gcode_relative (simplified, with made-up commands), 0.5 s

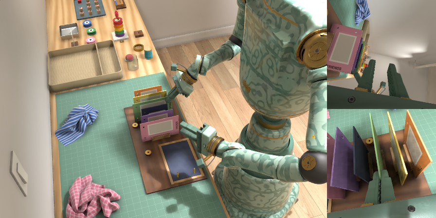R 423 -165 104, 71 0 -70, 0 -100 0, 2. L 434 103 199, 58 -82 -1, 1 0 100, 24. Base. Camera 678 912 1125, -15 -70 -70, -96 26 -5

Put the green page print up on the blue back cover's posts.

T1 G91 G1 X-0.1 Y-0.6 Z79.9 A0.5 B-0.1 C0.0 S0.0
